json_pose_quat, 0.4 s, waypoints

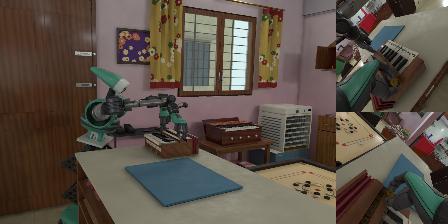R 617 -401 120, -1 0 -100, 57 -82 -1, 24, tips 16 27 125, 24 65 126, 6 67 126, -10 43 56, -22 42 51. L 490 -161 121, 0 0 -100, -20 98 0, 24, tips 14 -27 124, 24 -66 125, 7 -66 126, -10 -43 56, -22 -42 51. Base. Camera 623 -1916 466, -6 99 -13, 100 6 2
{"right": {"position": [0.617, -0.401, 0.120], "rotation": [0.003, -0.954, -0.300, 0.006], "gripper": 0.024, "thumb": [0.016, 0.027, 0.125], "index": [0.024, 0.065, 0.126], "middle": [0.006, 0.067, 0.126], "ring": [-0.010, 0.043, 0.056], "little": [-0.022, 0.042, 0.051]}, "left": {"position": [0.490, -0.161, 0.121], "rotation": [0.002, -0.101, 0.995, 0.002], "gripper": 0.024, "thumb": [0.014, -0.027, 0.124], "index": [0.024, -0.066, 0.125], "middle": [0.007, -0.066, 0.126], "ring": [-0.010, -0.043, 0.056], "little": [-0.022, -0.042, 0.051]}, "base": [0.000, 0.000, 0.000]}

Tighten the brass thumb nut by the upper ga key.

{"right": {"position": [0.616, -0.402, 0.118], "rotation": [0.003, -0.728, -0.685, 0.003], "gripper": 0.030, "thumb": [0.016, 0.024, 0.125], "index": [0.024, 0.070, 0.126], "middle": [0.006, 0.069, 0.126], "ring": [-0.010, 0.041, 0.063], "little": [-0.022, 0.040, 0.057]}, "left": {"position": [0.491, -0.162, 0.122], "rotation": [0.002, -0.500, 0.866, -0.003], "gripper": 0.030, "thumb": [0.014, -0.025, 0.124], "index": [0.024, -0.068, 0.125], "middle": [0.007, -0.069, 0.125], "ring": [-0.010, -0.042, 0.059], "little": [-0.021, -0.040, 0.053]}}
